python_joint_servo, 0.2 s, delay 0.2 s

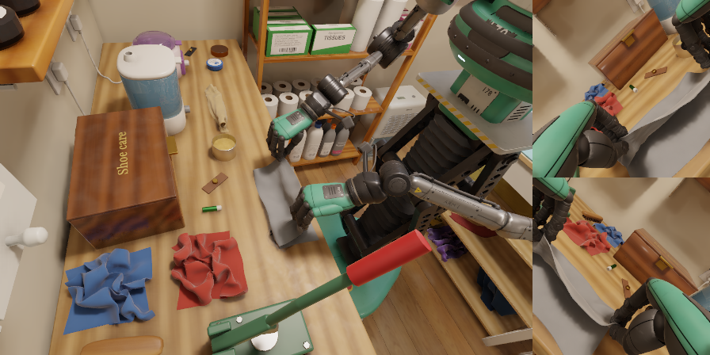R joints -5 27 -29 112 -1 -48 28, 421 -111 72, 21 5 -98, 94 25 22, 0, tips 16 35 124, 22 47 125, 8 47 125, -12 47 122, -28 49 109. L joints -3 24 -33 111 -5 -49 31, 423 81 73, 22 -5 -97, -94 25 -22, 0, tips 14 -47 123, 22 -56 127, 4 -53 126, -12 -47 122, -27 -49 109. Torso joints 440. Base. Camera 647 362 614, -24 -58 -78, -96 27 10
right.servo_j([-0.095, 0.472, -0.506, 1.963, -0.011, -0.832, 0.486])
right.gripper.move(0.000)
right.move_thumb(0.016, 0.035, 0.124)
right.move_index(0.022, 0.047, 0.125)
right.move_middle(0.008, 0.047, 0.125)
right.move_ring(-0.012, 0.047, 0.122)
right.move_little(-0.028, 0.049, 0.109)
left.servo_j([-0.045, 0.426, -0.583, 1.934, -0.090, -0.864, 0.545])
left.gripper.move(0.000)
left.move_thumb(0.014, -0.047, 0.123)
left.move_index(0.022, -0.056, 0.127)
left.move_middle(0.004, -0.053, 0.126)
left.move_ring(-0.012, -0.047, 0.122)
left.move_little(-0.027, -0.049, 0.109)
torso.move(0.440)
base.move(0.000, 0.000, 0.000)

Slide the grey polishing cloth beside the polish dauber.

right.servo_j([-0.399, 0.328, -0.379, 1.882, -0.430, -0.337, 0.626])
right.move_thumb(0.019, 0.060, 0.113)
right.move_index(0.019, 0.032, 0.117)
right.move_middle(0.005, 0.039, 0.121)
left.servo_j([-0.342, 0.302, -0.457, 1.850, -0.571, -0.384, 0.745])
left.move_thumb(0.018, -0.068, 0.113)
left.move_index(0.019, -0.038, 0.120)
left.move_middle(0.004, -0.045, 0.122)
